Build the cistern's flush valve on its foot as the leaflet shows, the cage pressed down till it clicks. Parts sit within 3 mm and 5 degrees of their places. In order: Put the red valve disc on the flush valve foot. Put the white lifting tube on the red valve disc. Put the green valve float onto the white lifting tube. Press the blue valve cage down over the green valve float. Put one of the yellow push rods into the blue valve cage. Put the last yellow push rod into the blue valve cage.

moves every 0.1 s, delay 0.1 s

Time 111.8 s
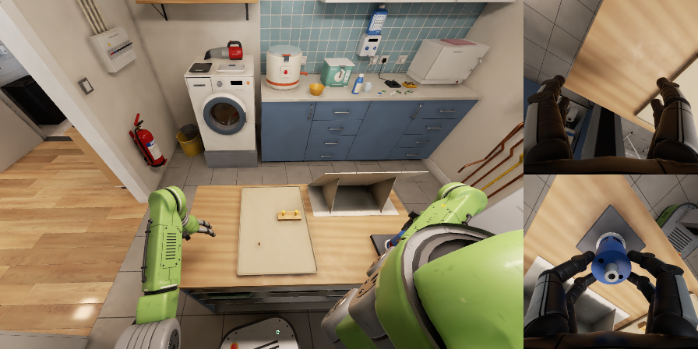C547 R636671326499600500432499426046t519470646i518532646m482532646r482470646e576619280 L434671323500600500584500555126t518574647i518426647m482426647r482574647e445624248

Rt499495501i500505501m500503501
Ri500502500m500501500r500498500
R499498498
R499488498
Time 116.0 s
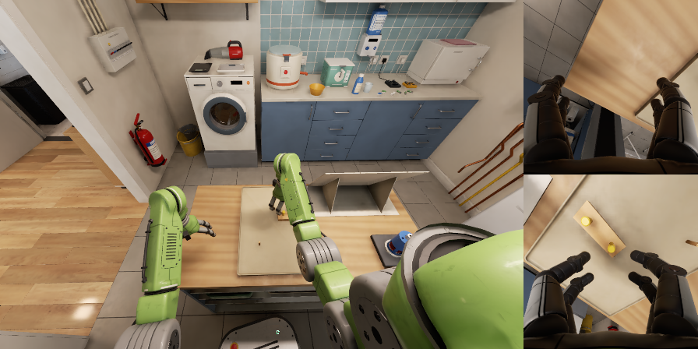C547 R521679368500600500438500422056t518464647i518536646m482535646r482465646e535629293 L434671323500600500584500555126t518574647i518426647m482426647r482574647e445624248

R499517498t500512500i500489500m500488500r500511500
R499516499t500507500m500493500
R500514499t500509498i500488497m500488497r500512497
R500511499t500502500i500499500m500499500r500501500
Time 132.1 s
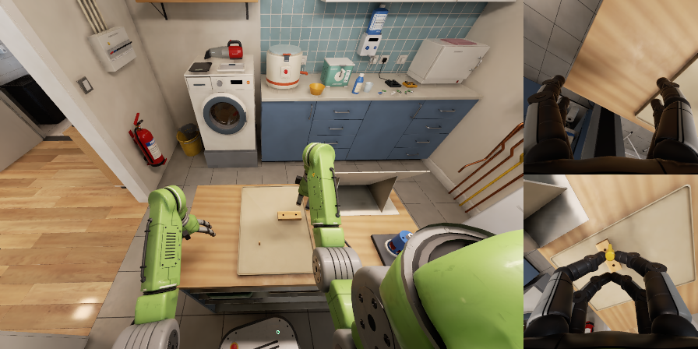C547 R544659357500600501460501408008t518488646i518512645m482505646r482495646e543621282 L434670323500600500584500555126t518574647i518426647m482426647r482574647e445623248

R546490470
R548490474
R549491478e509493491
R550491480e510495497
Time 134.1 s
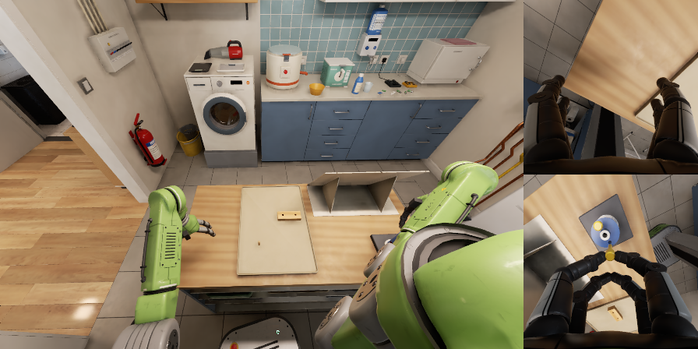C547 R626652327500600500460500408008t518488646i518512645m482505646r482495646e570612279 L434670323500600500584500555126t518574647i518426647m482426647r482574647e444623248

R500506499500500499500
R500513499499500499500
R499514499
R499509499
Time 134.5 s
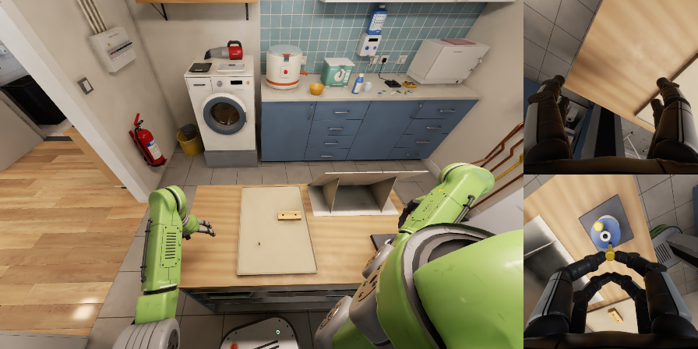C547 R626654327500600499460500408008t518488646i518512645m482505646r482495646e570614279 L434670323500600500584500555126t518574647i518426647m482426647r482574647e445623248

R499505499500500500500
R499503498
R499503499
R499504499
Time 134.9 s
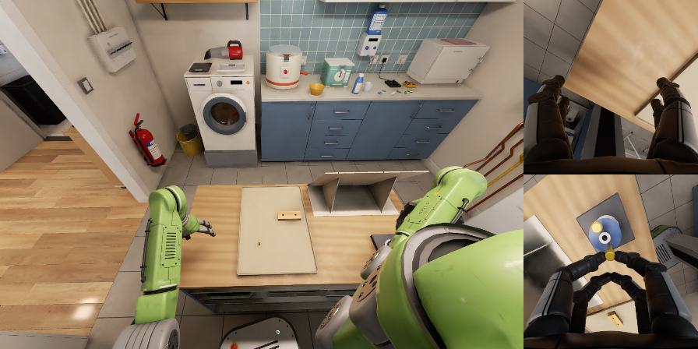C547 R626657327500600499460499408008t518488646i518512645m482505646r482495646e570616279 L434670323500600500584500555126t518574647i518426647m482426647r482574647e445623248

R500505499
R500505498
R499504498
hold
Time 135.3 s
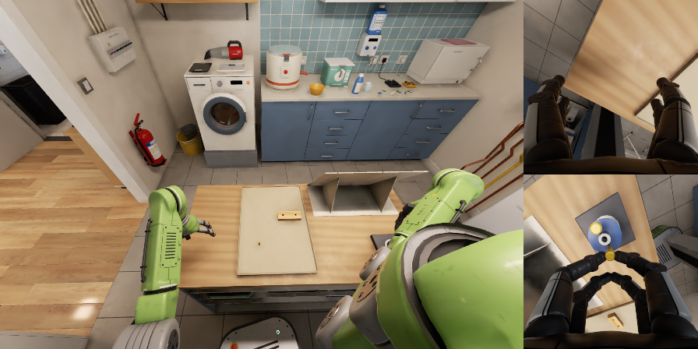C547 R626660327500600499460499408008t518488646i518512645m482505646r482495646e570618279 L434670323500600500584500555126t518574647i518426647m482426647r482574647e445623248

R499499499
hold
Rt500511495i500483492m500482490r500518490
Rt500504499i500494498m500494498r500506498
Rt500499500i500501500m500501500r500499500
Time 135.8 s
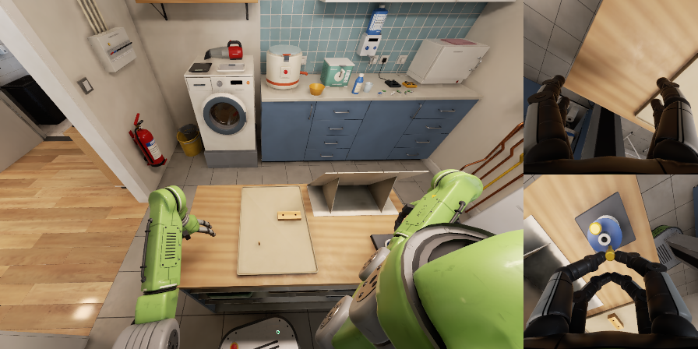C547 R626660328500600499460499408008t518488646i518512646m482505646r482495646e570618279 L434670323500600500584500555126t518574647i518426647m482426647r482574647e445623248

Rt500499500i500501500m500501500r500499500
Rt500499499i500501499m500501499r500499499
Rt500498499i500502499m500502499r500498499
Rt500494500i500506500m500507500r500493500
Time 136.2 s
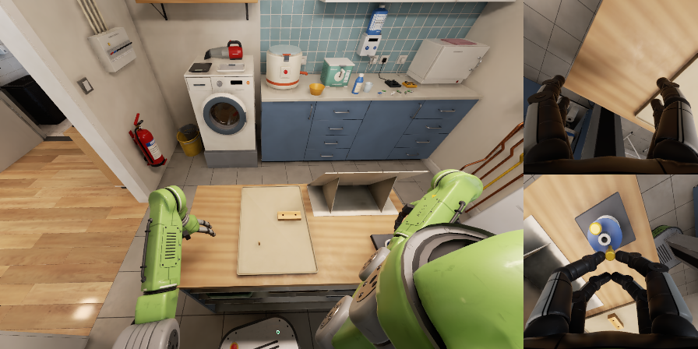C547 R626660328500600499460499408012t518485646i518514645m482508646r482493646e570618279 L434670323500600500584500555126t518574647i518426647m482426647r482574647e445623248

Rt500488501i500512501m500516501r500484501
Ri500511501m500516501r500484501
Rt500495501i500506501r500488500
Rt500499500
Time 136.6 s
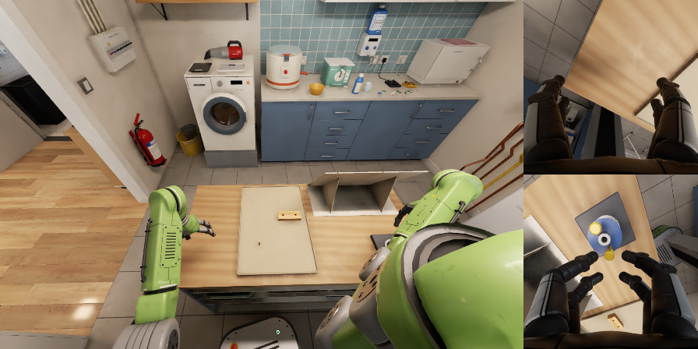C547 R626660327500600499460499408034t518474646i518525646m482522647r482478647e570618279 L434670323500600500584500555126t518574647i518426647m482426647r482574647e445623248

Ri500501500
R499498499m500501500
R499489498
R500479498
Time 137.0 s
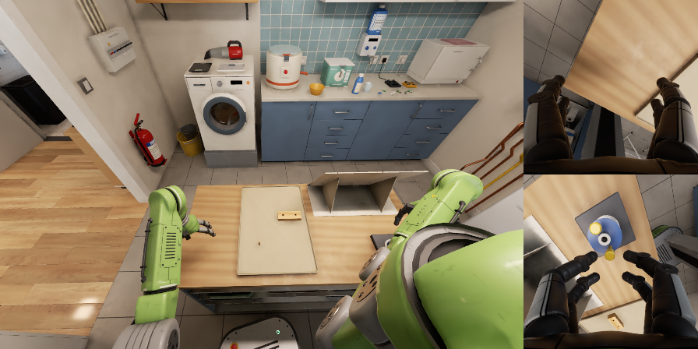C547 R626660328500600499460499408036t518474646i518526646m482525647r482474646e570618279 L434670323500600500584500555126t518574647i518426647m482426647r482574647e445623248

R507470495
R516467491
R524469487
R528473486501500501500
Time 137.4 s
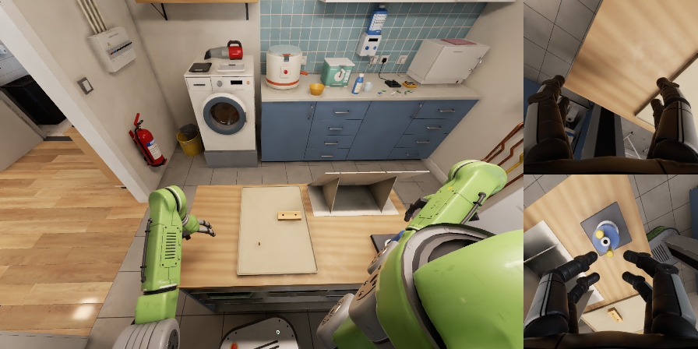C547 R631648325501600499460499408036t518474646i518526646m482526647r482474646e573611280 L434670323500600500584500555126t518574647i518426647m482426647r482574647e445623248

R524479488
R517484491
R508491495
hold
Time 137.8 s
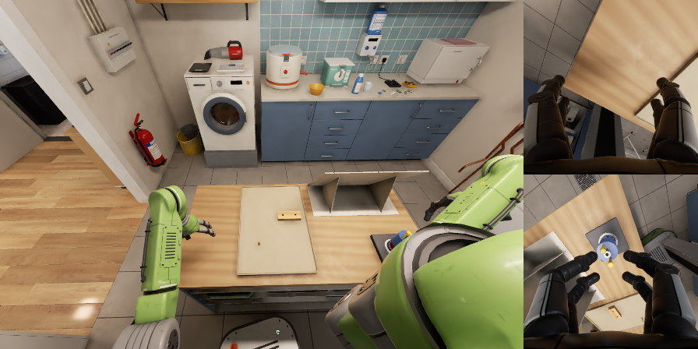C547 R639641321499600500460500408036t518474646i518526646m482526647r482474646e579603280 L434670323500600500584500555126t518574647i518426647m482426647r482574647e444623248

hold
hold
hold
hold
hold
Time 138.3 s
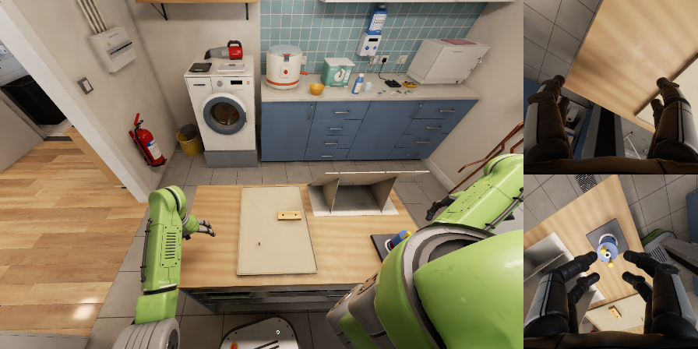C547 R640640321500600500460500408036t518474646i518526646m482526647r482474646e580602280 L434670323500600500584500555126t518574647i518426647m482426647r482574647e445623248

hold
hold
hold
hold
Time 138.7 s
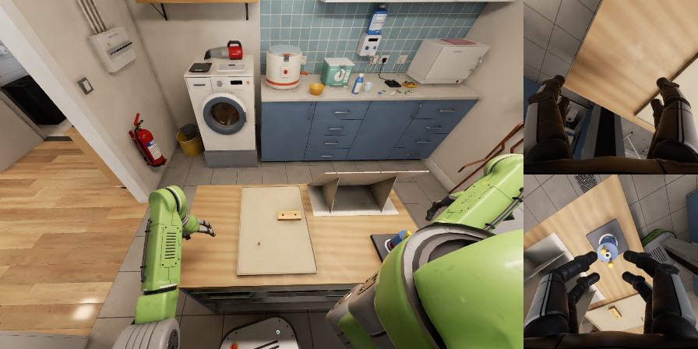C547 R640640321500600500460500408036t518474646i518526646m482526647r482474646e579602280 L434670323500600500584500555126t518574647i518426647m482426647r482574647e444623248

hold
hold
hold
hold
